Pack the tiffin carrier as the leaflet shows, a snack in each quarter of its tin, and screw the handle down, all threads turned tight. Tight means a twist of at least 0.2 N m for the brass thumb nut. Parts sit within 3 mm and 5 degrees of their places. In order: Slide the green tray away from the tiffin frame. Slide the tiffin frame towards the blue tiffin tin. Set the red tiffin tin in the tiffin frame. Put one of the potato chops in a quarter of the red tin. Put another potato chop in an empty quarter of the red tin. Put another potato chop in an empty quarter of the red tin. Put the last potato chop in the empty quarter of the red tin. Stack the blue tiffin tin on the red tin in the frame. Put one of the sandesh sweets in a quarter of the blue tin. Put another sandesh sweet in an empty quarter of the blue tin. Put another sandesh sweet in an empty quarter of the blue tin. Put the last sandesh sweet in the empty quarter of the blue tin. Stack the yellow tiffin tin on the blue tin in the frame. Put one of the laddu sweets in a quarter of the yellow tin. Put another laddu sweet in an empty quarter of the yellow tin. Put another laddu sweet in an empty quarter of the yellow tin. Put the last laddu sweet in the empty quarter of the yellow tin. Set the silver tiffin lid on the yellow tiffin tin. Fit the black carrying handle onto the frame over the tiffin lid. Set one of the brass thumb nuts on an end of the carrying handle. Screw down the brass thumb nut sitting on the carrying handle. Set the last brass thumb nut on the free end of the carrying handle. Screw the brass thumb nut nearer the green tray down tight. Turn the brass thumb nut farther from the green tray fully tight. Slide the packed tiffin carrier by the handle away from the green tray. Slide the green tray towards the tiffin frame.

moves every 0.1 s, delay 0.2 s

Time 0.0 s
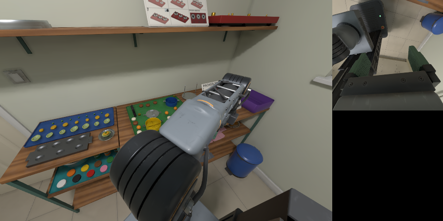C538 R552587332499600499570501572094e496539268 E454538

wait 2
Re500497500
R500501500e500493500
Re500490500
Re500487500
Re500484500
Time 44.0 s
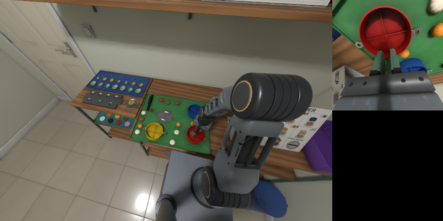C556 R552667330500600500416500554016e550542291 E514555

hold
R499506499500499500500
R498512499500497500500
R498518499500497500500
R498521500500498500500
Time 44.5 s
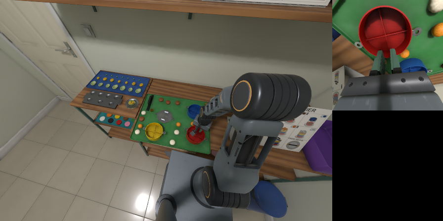C556 R552668330500600500415500553016e550542292 E514555

R499522500
R499520500
R500516500
R500511500
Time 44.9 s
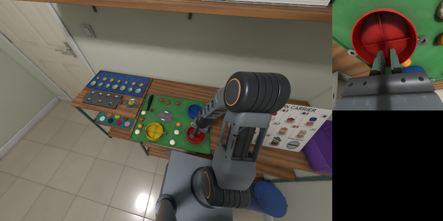C556 R552677330500600500414500551016e550547299 E514555

R500505500
hold
R500500500
R500500500500500500484
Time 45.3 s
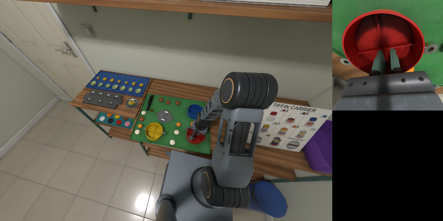C556 R551682330500600500414500551016e550550303 E514555

R500501500
hold
hold
hold
hold
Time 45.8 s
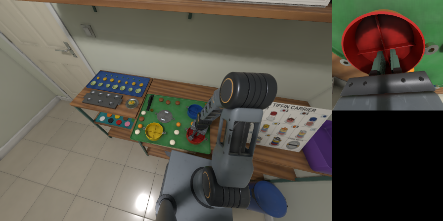C556 R551682330500600500414500551012e550551304 E514555

hold
hold
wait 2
R501491500
R502481501
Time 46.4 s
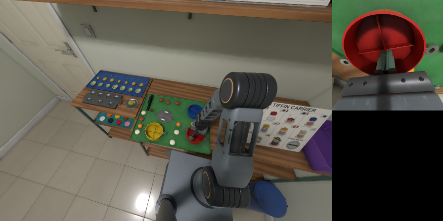C556 R551682330500600500414500551001e550551304 E514555

R505475505500502500500
R510474511500504500500
R513478514500505500500
R513482514500506500500
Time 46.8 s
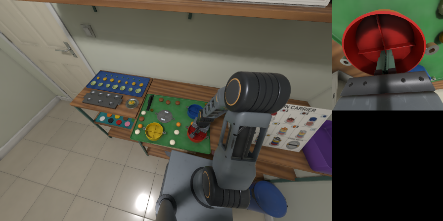C556 R553674331500600500415500552001e551546299 E514555

R515482516500515500500
R519478520500526500500
R526470527500532500500
R531464534500533500500
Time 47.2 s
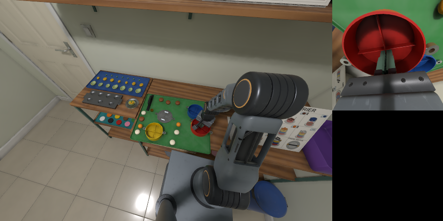C556 R559666338500600500425500566001e553544294 E514555

R534461537500533500500
R535461537500534500500
R533463535500535500500
R530466532500535500500
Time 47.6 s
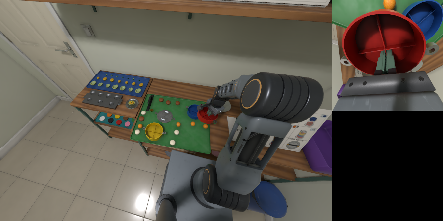C556 R572651353500600500465500594001e556543291 E514555

R526470529500528500500
R524474525500520500500
R522482524500517500500
R522489524500517500500
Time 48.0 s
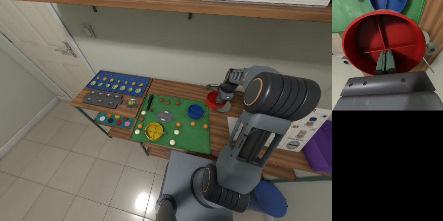C556 R584637366500600500510500600001e561545295 E514555

R524496526501520500500
R525501527501522500500
R522505524500520500500
R518508521500517500500
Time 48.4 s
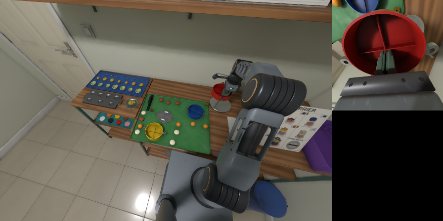C556 R594633377500600500537500593001e565551301 E514555

R519510521501520500500
R522512523501524500500
R522513523500523500500
R519511522500520500500
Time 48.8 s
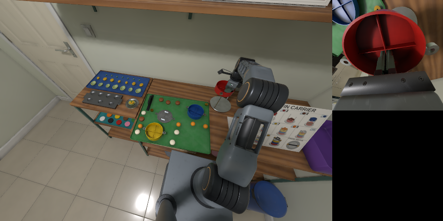C556 R603637387500600500563500577001e571562310 E514555

R515508517501513500500
R511505512501507500500
R506502506
hold
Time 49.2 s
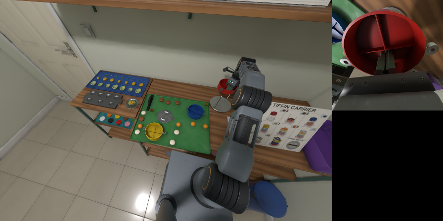C556 R610641395500600500580500559001e576577318 E514555

hold
hold
hold
hold
hold
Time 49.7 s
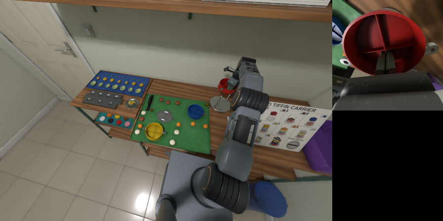C556 R611642396500600500581500558001e577580319 E514555

R504500493500501500500
R508502487500502499500
R509506486500502499500
R506512489499502500500
R503518494
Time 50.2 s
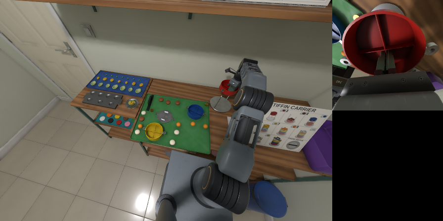C556 R613642393501600500582499557001e578577317 E514555

R502520498
R501517500
R500513500
R500510500
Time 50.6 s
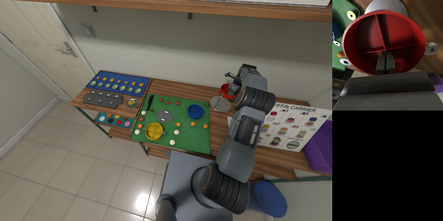C556 R615650390500600499583500556001e579577317 E514555

R500508500
R500505500
hold
hold
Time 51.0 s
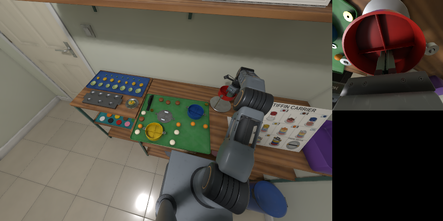C556 R615654390500600499583500556001e579579317 E514555

hold
R500506500
R500514500
R500523501
R500527501
